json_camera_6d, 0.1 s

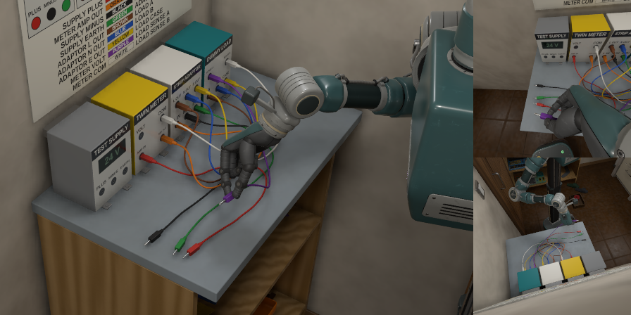R -7 61 1447, -19 98 0, -69 -13 71, 0, tips 16 36 124, 16 57 126, 7 45 63, -10 42 56, -22 41 51. Base. Camera 1104, 6 -77 -63
{"arm": {"position": [-0.007, 0.061, 1.447], "rotation": [-0.698, -0.133, -0.704, -0.692, -0.129, 0.711], "gripper": 0.000, "thumb": [0.016, 0.036, 0.124], "index": [0.016, 0.057, 0.126], "middle": [0.007, 0.045, 0.063], "ring": [-0.010, 0.042, 0.056], "little": [-0.022, 0.041, 0.051]}, "base": [0.000, 0.000, 0.000]}

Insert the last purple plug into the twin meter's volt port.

{"arm": {"position": [-0.030, 0.031, 1.474], "rotation": [-0.797, -0.261, -0.544, -0.516, -0.172, 0.839], "gripper": 0.000, "thumb": [0.018, 0.051, 0.119], "index": [0.018, 0.041, 0.119], "middle": [0.007, 0.045, 0.063], "ring": [-0.010, 0.042, 0.056], "little": [-0.021, 0.041, 0.051]}, "base": [0.000, 0.000, 0.001]}
